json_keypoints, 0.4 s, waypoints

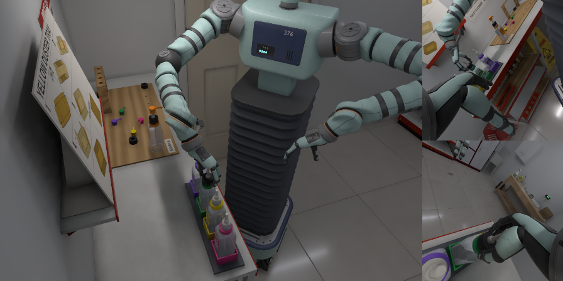R 546 -22 171, 0 0 -100, 27 96 0, 41, tips 12 12 105, 18 66 105, 3 66 105. L 337 211 182, 0 0 -100, -50 87 0, 81, tips 13 10 103, 18 -89 104, 3 -90 105. Base. Camera 1122 280 879, -68 -35 -65, -47 89 1
{"right": {"points": [546.5, -21.7, 291.0, 538.3, -51.4, 171.0, 554.6, 7.7, 170.9], "thumb": [12.4, 12.1, 104.8], "index": [18.0, 65.9, 105.4], "middle": [3.5, 66.0, 105.0]}, "left": {"points": [337.1, 211.1, 302.2, 312.2, 254.9, 182.3, 362.4, 167.7, 182.2], "thumb": [12.7, 10.3, 103.3], "index": [17.8, -89.0, 104.3], "middle": [3.5, -89.5, 105.2]}, "base": [0.0, 0.0, 0.000]}

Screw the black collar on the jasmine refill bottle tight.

{"right": {"points": [546.7, -21.7, 291.2, 539.6, -46.0, 171.3, 553.4, 2.0, 171.2], "thumb": [12.5, 18.1, 104.8], "index": [18.0, 60.7, 105.4], "middle": [3.4, 61.0, 105.0]}, "left": {"points": [337.1, 210.7, 302.3, 312.2, 254.6, 182.4, 362.4, 167.4, 182.2]}, "base": [0.1, 0.1, 0.000]}
